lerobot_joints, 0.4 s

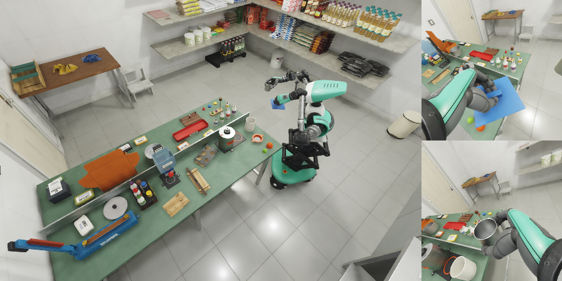R joints 126 78 -76 137 69 -69 125, 494 -162 1154, 52 68 -52, 79 -61 -1, 51, tips 16 13 124, 24 78 125, 6 79 125, -10 43 56, -22 42 51. L joints 132 57 -60 118 98 -99 85, 410 129 1209, 9 -40 -91, -98 -20 -1, 11, tips 14 -34 124, 23 -59 125, 6 -60 124, -10 -43 56, -22 -42 51. Torso joints 166. Base. Camera 642 1474 2216, 15 -62 -77, -97 -25 1
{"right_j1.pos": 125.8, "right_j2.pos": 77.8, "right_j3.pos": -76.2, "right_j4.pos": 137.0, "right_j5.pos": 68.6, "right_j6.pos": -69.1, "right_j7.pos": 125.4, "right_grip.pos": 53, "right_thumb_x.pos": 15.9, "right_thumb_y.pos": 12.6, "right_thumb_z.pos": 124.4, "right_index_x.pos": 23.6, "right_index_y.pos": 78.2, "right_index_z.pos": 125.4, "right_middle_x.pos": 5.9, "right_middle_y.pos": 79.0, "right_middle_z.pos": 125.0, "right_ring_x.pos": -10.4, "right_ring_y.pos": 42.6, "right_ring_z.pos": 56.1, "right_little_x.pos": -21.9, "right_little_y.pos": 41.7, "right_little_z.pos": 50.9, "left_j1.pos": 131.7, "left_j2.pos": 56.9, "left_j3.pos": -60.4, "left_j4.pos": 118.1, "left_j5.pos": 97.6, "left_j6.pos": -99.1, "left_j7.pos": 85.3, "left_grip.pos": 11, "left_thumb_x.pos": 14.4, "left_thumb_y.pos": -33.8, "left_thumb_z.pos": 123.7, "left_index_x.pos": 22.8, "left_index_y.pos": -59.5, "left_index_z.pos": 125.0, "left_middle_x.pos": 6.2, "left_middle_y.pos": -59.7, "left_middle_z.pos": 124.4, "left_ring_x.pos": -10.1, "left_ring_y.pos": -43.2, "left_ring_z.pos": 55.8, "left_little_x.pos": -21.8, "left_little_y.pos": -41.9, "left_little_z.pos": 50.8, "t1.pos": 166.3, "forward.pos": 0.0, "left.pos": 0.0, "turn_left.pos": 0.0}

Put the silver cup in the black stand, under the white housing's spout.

{"right_j1.pos": 125.8, "right_j2.pos": 77.7, "right_j3.pos": -76.2, "right_j4.pos": 137.0, "right_j5.pos": 68.5, "right_j6.pos": -69.2, "right_j7.pos": 125.4, "right_grip.pos": 37, "right_thumb_x.pos": 16.9, "right_thumb_y.pos": 40.6, "right_thumb_z.pos": 119.4, "right_index_x.pos": 22.7, "right_index_y.pos": 66.1, "right_index_z.pos": 123.5, "right_middle_x.pos": 6.4, "right_middle_y.pos": 65.3, "right_middle_z.pos": 121.3, "right_ring_x.pos": -10.6, "right_ring_y.pos": 42.9, "right_ring_z.pos": 56.0, "right_little_x.pos": -21.1, "right_little_y.pos": 40.9, "right_little_z.pos": 51.6, "left_j1.pos": 131.6, "left_j2.pos": 57.0, "left_j3.pos": -60.3, "left_j4.pos": 118.1, "left_j5.pos": 97.6, "left_j6.pos": -99.1, "left_j7.pos": 85.2, "left_grip.pos": 0, "left_thumb_x.pos": 16.3, "left_thumb_y.pos": -50.9, "left_thumb_z.pos": 117.8, "left_index_x.pos": 21.5, "left_index_y.pos": -50.3, "left_index_z.pos": 121.9, "left_middle_x.pos": 5.3, "left_middle_y.pos": -50.1, "left_middle_z.pos": 119.7, "left_ring_x.pos": -10.2, "left_ring_y.pos": -43.5, "left_ring_z.pos": 55.7, "left_little_x.pos": -21.5, "left_little_y.pos": -41.9, "left_little_z.pos": 50.7, "t1.pos": 166.3, "forward.pos": -25.5, "left.pos": 104.6, "turn_left.pos": -5.9}
